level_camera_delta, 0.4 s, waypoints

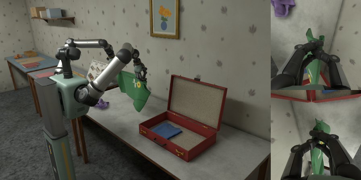R 32 571 1707, 26 94 22, -72 34 -60, 0, tips 0 0 140, 23 -8 139, 0 15 148, -23 3 144. L -195 569 1985, 27 94 22, 73 -34 59, 0, tips 0 -3 139, 23 10 139, 0 -15 149, -23 3 142. Base. Camera 949, -2 36 93, 100 6 0

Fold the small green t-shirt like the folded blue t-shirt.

R500499499500500500500t500519487i500501500m500475489r500488494 L499500499500499500500t500483488i500499501m500528487r500508495 B500500500
